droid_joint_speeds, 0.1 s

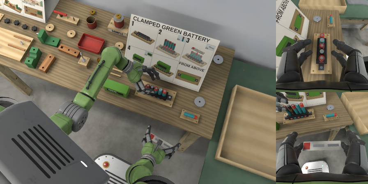R joints -47 -67 36 117 115 69 -41, 332 -152 976, 76 -7 -64, -9 -100 0, 126, tips 18 -74 147, 18 74 147, -18 62 146, -18 -62 146. L joints -1 4 32 57 83 -105 41, 550 -2 969, 8 -76 -64, -99 -11 0, 56, tips 19 36 147, 18 -36 146, -18 -36 146, -18 36 146. Torso joints 840. Base. Camera 104 -155 2087, 32 17 -93, 45 -89 -1

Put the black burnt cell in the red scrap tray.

[0.01, 0.00, 0.00, 0.00, 0.00, -0.01, 0.00, 0.00, 0.000, 0.000, 0.000, 0.000, 0.000, 0.000, 0.000, 0.000, 0.000, 0.000, 0.000, 0.000, 0.12, 0.17, -0.30, -0.24, -0.07, 0.21, -0.46, 0.55, 0.000, 0.000, 0.000, 0.000, 0.000, 0.000, 0.000, 0.000, 0.000, 0.000, 0.000, 0.000, 0.000, 0.000, 0.000, 0.00]
